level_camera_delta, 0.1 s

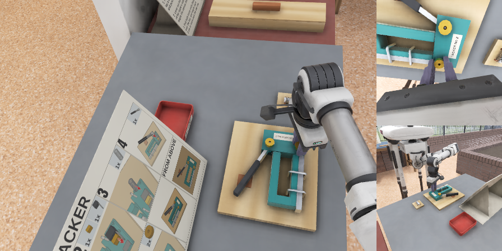R 177 685 380, 0 100 0, -13 0 99, 20. Base. Camera 741, -11 83 55, 99 13 0

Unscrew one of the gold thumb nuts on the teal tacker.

R499500501501444501480
